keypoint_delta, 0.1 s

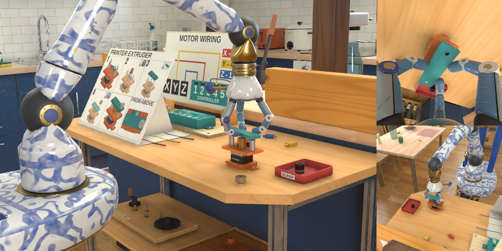R 134 294 1195, 1 100 -1, 81 0 59, 38, tips 0 -30 132, 21 14 131, -21 14 131. Base. Camera 375, -1 22 98, 100 3 0

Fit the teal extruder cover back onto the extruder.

R500505500512499509488499491t500504499i499497499m501498499 B500500500
